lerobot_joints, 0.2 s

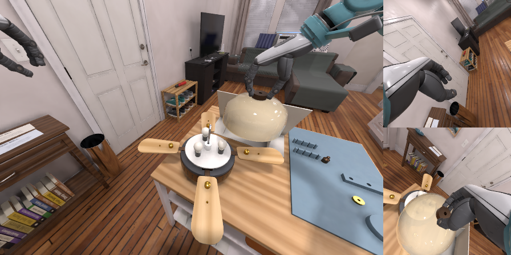R joints 118 48 -75 91 110 -82 -9, 515 -193 395, 0 -1 -100, 53 85 -1, 30, tips 15 22 124, 22 67 126, 4 68 125. L joints 141 75 -89 109 80 -79 36, 507 388 467, 34 1 -94, -94 -5 -34, 26, tips 15 -26 124, 21 -68 125, 5 -68 125. Torso joints 259. Base. Head 0 39. Camera 173 0 544, 78 0 -63, 0 -100 0
{"right_j1.pos": 117.7, "right_j2.pos": 48.4, "right_j3.pos": -74.5, "right_j4.pos": 90.7, "right_j5.pos": 109.9, "right_j6.pos": -82.1, "right_j7.pos": -9.2, "right_grip.pos": 32, "right_thumb_x.pos": 14.7, "right_thumb_y.pos": 22.4, "right_thumb_z.pos": 124.2, "right_index_x.pos": 21.9, "right_index_y.pos": 67.2, "right_index_z.pos": 125.6, "right_middle_x.pos": 3.8, "right_middle_y.pos": 68.2, "right_middle_z.pos": 125.2, "left_j1.pos": 141.4, "left_j2.pos": 75.2, "left_j3.pos": -89.5, "left_j4.pos": 108.6, "left_j5.pos": 79.7, "left_j6.pos": -79.1, "left_j7.pos": 36.5, "left_grip.pos": 28, "left_thumb_x.pos": 15.1, "left_thumb_y.pos": -26.3, "left_thumb_z.pos": 124.2, "left_index_x.pos": 21.4, "left_index_y.pos": -67.6, "left_index_z.pos": 125.0, "left_middle_x.pos": 4.6, "left_middle_y.pos": -67.9, "left_middle_z.pos": 125.3, "t1.pos": 258.7, "forward.pos": 0.0, "left.pos": 0.0, "turn_left.pos": 0.0, "pan.pos": 0.0, "tilt.pos": 39.0}

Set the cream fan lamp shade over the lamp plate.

{"right_j1.pos": 118.0, "right_j2.pos": 39.1, "right_j3.pos": -75.9, "right_j4.pos": 88.4, "right_j5.pos": 106.8, "right_j6.pos": -78.6, "right_j7.pos": -3.0, "right_grip.pos": 16, "right_thumb_x.pos": 16.7, "right_thumb_y.pos": 43.2, "right_thumb_z.pos": 119.1, "right_index_x.pos": 20.8, "right_index_y.pos": 53.6, "right_index_z.pos": 122.2, "right_middle_x.pos": 4.2, "right_middle_y.pos": 61.5, "right_middle_z.pos": 123.1, "left_j1.pos": 141.4, "left_j2.pos": 75.3, "left_j3.pos": -89.5, "left_j4.pos": 108.7, "left_j5.pos": 79.7, "left_j6.pos": -79.0, "left_j7.pos": 36.5, "left_grip.pos": 27, "left_thumb_x.pos": 14.9, "left_thumb_y.pos": -26.1, "left_thumb_z.pos": 124.2, "left_index_x.pos": 21.4, "left_index_y.pos": -68.2, "left_index_z.pos": 125.0, "left_middle_x.pos": 4.5, "left_middle_y.pos": -67.4, "left_middle_z.pos": 125.2, "t1.pos": 259.1, "forward.pos": 0.0, "left.pos": 0.0, "turn_left.pos": 0.0, "pan.pos": -0.1, "tilt.pos": 39.1}
